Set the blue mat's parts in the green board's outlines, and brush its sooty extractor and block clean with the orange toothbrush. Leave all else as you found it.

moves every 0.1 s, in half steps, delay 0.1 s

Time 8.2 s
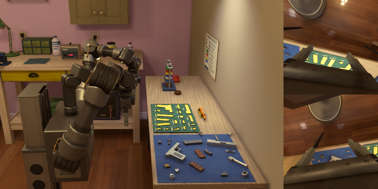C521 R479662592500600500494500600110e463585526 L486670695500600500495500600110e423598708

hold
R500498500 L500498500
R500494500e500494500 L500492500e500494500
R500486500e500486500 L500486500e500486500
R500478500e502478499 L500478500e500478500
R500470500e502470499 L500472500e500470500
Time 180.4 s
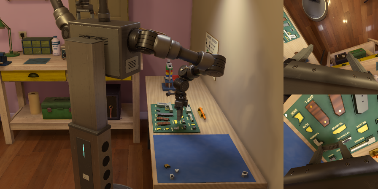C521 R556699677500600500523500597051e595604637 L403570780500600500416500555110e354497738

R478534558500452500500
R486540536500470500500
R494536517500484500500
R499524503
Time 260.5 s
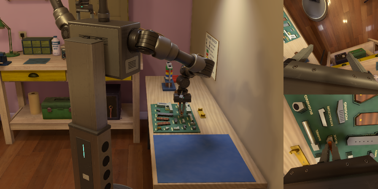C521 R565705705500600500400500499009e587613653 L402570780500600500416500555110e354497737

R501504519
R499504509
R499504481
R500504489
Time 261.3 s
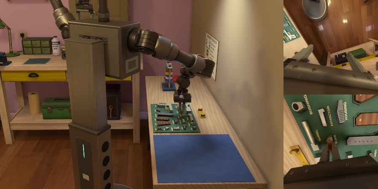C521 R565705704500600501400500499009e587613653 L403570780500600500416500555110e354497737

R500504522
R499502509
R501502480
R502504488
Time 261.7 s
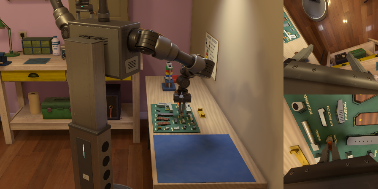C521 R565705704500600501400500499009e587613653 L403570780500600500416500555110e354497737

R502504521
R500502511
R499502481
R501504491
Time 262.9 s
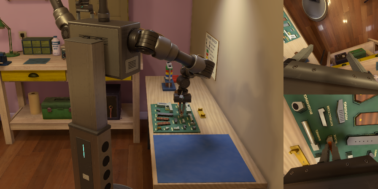C521 R565705705500600501400500499009e587614653 L402570780500600500416500555110e354497737

R501504519
R499504509
R501504480
R501504491
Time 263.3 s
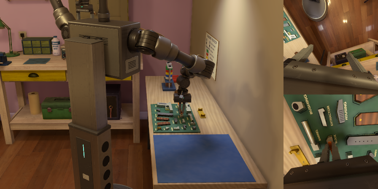C521 R565705704500600501400500499009e587614652 L403570780500600500416500555110e354497737

R501502519
R499502509
R500504478
R500504489
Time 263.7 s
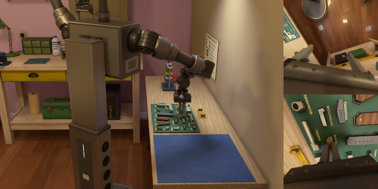C521 R565705705500600501400500499009e587614652 L403570780500600500416500555110e354497737

R501504519
R499504509
R500504478
R500504489
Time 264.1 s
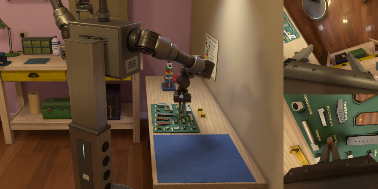C521 R565705705500600501400500499009e586614652 L403570780500600500416500555110e354497737

R501504519
R502502510
R501502480
R501504491
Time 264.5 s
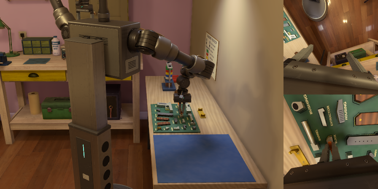C521 R565705705500600501400500499009e586614652 L403570780500600500416500555110e354497737

R501504519
R501502508
R500502478
R501504491
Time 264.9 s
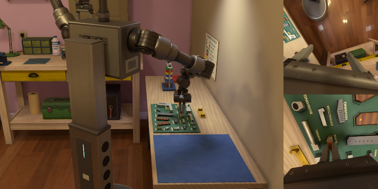C521 R565705704500600501400500499009e586614652 L403570780500600500416500555110e354497737

R502504521
R500504511
R500504478
R500504489
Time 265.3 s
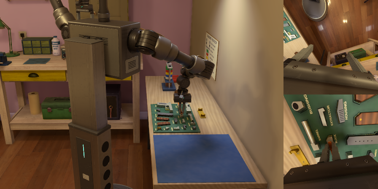C521 R565705705500600501400500499009e586615652 L403570780500600500416500555110e354497737

R501502519
R502502510
R501502480
R500504489
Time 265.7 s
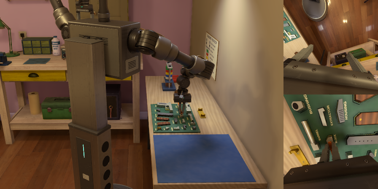C521 R565705704500600501400500499009e586615652 L403570780500600500416500555110e354497737

R501504519
R500502511
R501502480
R501504491
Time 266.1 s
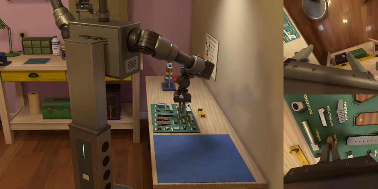C521 R565705705500600501400500499009e586615652 L403570780500600500416500555110e354497737

R501504519
R500502511
R501502480
R501502491
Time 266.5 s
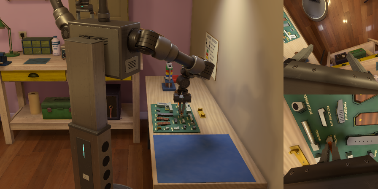C521 R565705704500600501400500499009e586615652 L403570780500600500416500555110e354497737

R502502521
R500502511
R501504480
R500504483
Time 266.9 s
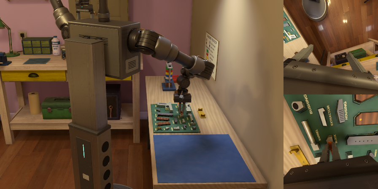C521 R565705705500600501400500499009e586615652 L403570780500600500416500555110e354497737

R501504513
R501504523
R500504517
hold
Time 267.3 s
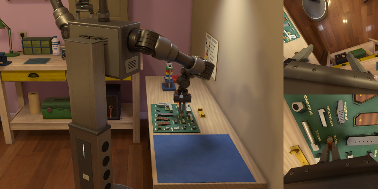C521 R565705707500600500400500499009e585615654 L403570780500600500416500555110e354497738

hold
hold
R500492511e501486514
R500482522e504472531
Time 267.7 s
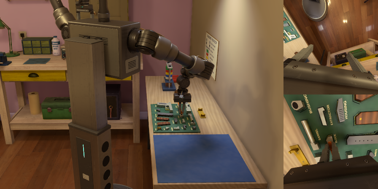C521 R565705707500600500400500499009e585615654 L403570780500600500416500555110e354497738

R499476535e504464542
R498482533e499470541
R499488524e497480529
R500494511499498498500
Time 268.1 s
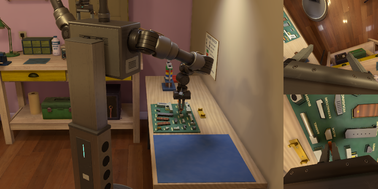C521 R565701714500600500400500499009e585609661 L403570780500600500416500555110e355497737

hold
R502500499500500500500
hold
hold
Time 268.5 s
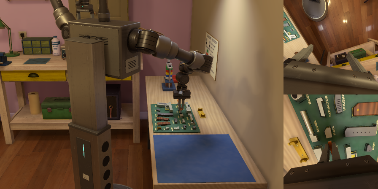C521 R565701714500600500400500499009e585609662 L403570780500600500416500555110e354497738

hold
R502492499
R509486494
R526484485
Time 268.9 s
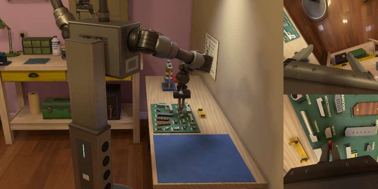C521 R565700713500600500400500499009e586608661 L403570780500600500416500555110e354497738

R547488473
R573490460
R590494451
R601498445
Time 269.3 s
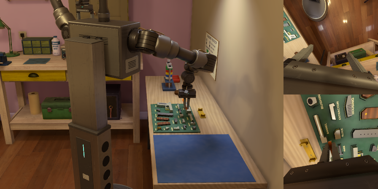C521 R577698707500600500400500499009e591605653 L403570780500600500416500555110e354497738

R603504444
R595510447
R583518454501502497500
R561528465
